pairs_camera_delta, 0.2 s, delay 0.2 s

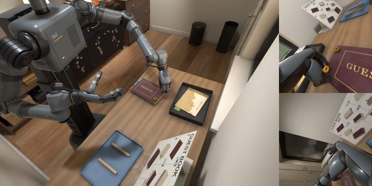R -126 -45 661, 65 -70 32, 76 64 -13, 96, tips 17 -13 122, 29 106 123, 6 107 125, -18 107 121. L 157 -27 1054, 3 67 75, -32 -70 64, 33, tips 17 -23 123, 26 -73 124, 6 -71 125, -13 -41 64. Camera 812, -5 -68 -73

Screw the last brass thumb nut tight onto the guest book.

L: position x=-2 y=+2 z=-2 rotation rx=-2.1 ry=-25.0 rz=-26.6 grip=-1 thumb thumb_x=+0 thumb_y=+0 thumb_z=+0 index index_x=+0 index_y=+2 index_z=+0 middle middle_x=+0 middle_y=+0 middle_z=+0 ring ring_x=+0 ring_y=+0 ring_z=+3
